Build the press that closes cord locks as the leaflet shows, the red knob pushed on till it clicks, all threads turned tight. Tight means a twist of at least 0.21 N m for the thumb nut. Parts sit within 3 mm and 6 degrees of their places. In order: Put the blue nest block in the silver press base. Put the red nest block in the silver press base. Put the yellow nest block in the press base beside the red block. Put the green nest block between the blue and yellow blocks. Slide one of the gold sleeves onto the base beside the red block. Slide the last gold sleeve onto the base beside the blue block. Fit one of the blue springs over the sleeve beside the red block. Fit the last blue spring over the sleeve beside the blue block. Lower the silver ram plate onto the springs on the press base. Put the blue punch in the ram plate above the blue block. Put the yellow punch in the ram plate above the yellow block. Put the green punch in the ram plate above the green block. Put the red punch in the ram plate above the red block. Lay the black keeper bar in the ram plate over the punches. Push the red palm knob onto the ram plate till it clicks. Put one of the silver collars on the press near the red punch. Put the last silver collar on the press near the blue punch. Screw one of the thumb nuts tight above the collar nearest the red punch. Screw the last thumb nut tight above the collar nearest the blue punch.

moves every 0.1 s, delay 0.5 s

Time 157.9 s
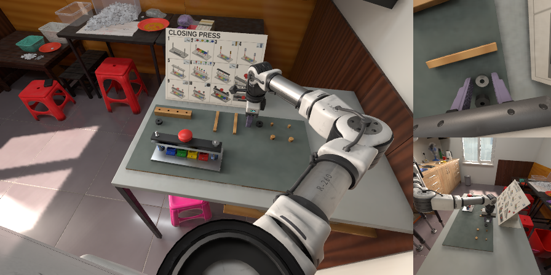C551 R543651391500600500519500598037e572576307

hold
R500499500
R499490500
R496478499
R483471493
R469472486
R457476481
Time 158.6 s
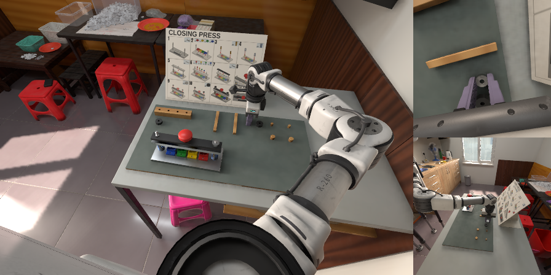C551 R543651391500600500519500598021e572576307

R453478480
R452480479
R452480479
R452480479
R452479479e490492509
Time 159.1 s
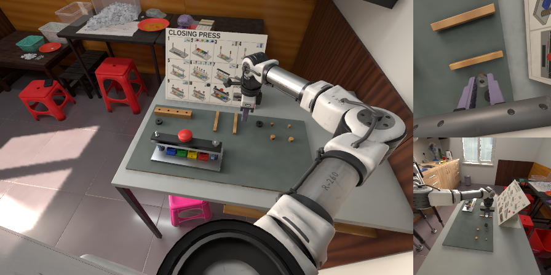C551 R534640387500600500519500598021e572570306

R452480479e488491510
R452481479500500501500
R452480479
R452480479
R452480479
